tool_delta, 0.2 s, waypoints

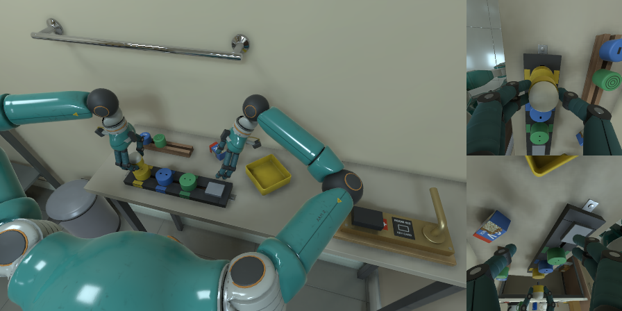R -64 627 525, -47 88 -6, 13 0 -99, 89, tips 0 -54 146, 12 53 146, -12 53 147. L -337 606 528, 1 100 6, 27 -6 96, 37, tips 0 27 146, 12 -28 147, -12 -26 146. Base. Camera 705, -3 75 66, 100 4 0

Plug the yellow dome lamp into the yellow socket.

R500500500500500500501t500500500i500500501m500500500 L500499510501501500484t500477491i500518495m500517495 B500500500
